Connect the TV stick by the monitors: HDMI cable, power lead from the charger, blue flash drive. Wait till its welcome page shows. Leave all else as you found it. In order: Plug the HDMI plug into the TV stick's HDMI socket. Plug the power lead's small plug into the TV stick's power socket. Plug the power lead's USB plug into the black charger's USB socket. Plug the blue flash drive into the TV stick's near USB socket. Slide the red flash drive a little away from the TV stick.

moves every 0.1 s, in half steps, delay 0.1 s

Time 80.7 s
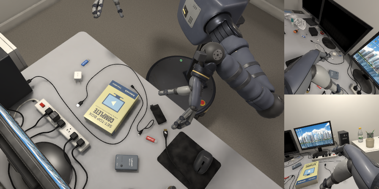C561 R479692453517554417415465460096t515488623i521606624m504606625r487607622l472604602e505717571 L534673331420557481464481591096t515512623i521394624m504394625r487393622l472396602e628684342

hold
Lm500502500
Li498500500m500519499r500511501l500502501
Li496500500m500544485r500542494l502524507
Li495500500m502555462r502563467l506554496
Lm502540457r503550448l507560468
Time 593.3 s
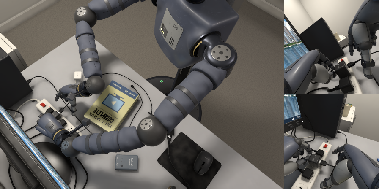C561 R433740363471588464423500563058t515497624i515596626m506543574r490540566l479539559e454687441 L419740347463582543567555451000t515463624i516444625m506457574r490460566l479461559e521678314

Rt500511490i500489489
Rt500512483i500488483
Rt500510486i501490488
Rt501512492i502490494
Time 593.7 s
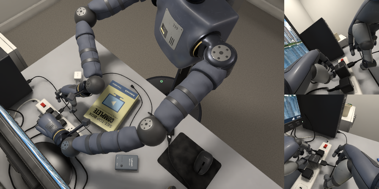C561 R433740363471588464423500563033t516513612i515579611m506543574r490540566l479539559e454687441 L419740347463582543567555451000t515463624i516444625m506457574r490460566l479461559e521678314

Rt500502499i500501500
Rt501506498i501495498m501500498r500500499l500500499
Rt500503499i500496499m501500500r500500501l501500500
Rm500500501r500500501
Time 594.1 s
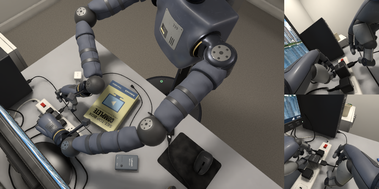C561 R433740363471588464423500563022t517521607i517573607m506544573r490540565l478539559e454687441 L419740347463582543567555451000t515463624i516444625m506457574r490460566l479461559e521678314

Rt500501500l500500501
Rt500502500
Rt500502499i500496499m500500499r500500499l500500499
Rt500501500i500499500m501500500r500500499l501500500
Rm501500500
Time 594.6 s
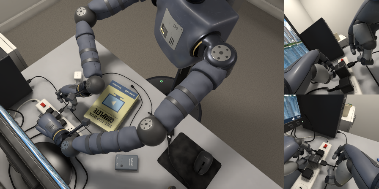C561 R433740363471588464423500563016t516525606i517568607m506543574r490540566l479539559e454687441 L419740347463582543567555451000t515463624i516444625m506457574r490460566l479461559e521678314

Ri500502501m500500501
Rm499500500
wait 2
R498508497500498500500t501501500i500499500
R493514493t501504499i501496498m500500499l500500499 L503500501
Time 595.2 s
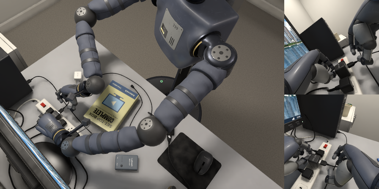C561 R433741362471588464422500563017t517525606i517570608m506543574r490540566l479539560e454687441 L419740347463582543567555451000t515463624i516444625m506457574r490460566l479461559e521678314

R493518493t501503500i500497500m501500500l499500500
R495516492t500502499i500497499 L501498502
R496514493500498500500t500506498i500494498m500500498r500500498l500500498
R497510495t500500501i500499500m499500500r500500501l501500500 L501500502
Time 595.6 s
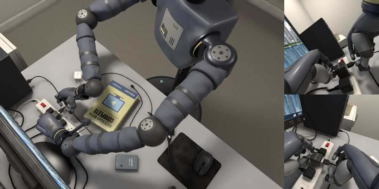C561 R432745360471589463422500562010t517529605i518565606m507543574r490540565l478539559e455689440 L419740347463582543567555451000t515463624i516444625m506457574r490460566l479461559e521678313

R496506498t500502500i500496500m500500499r500500499l501500499
Rt500499502i500501502m500500502r500500501l500500501
Rt500503499i500497499m500501500
Rt500503501i500497501m500500501
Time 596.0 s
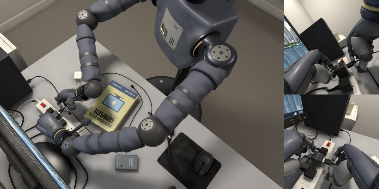C561 R431745360471588463421500562008t517531606i518563607m506543574r490540565l479539559e456689440 L419740347463582543567555451000t515463624i516444625m506457574r490460566l479461559e521678313

Rt500504500i500496500
Ri500496501m500500501
Rt500503500i500495500
Ri500495500
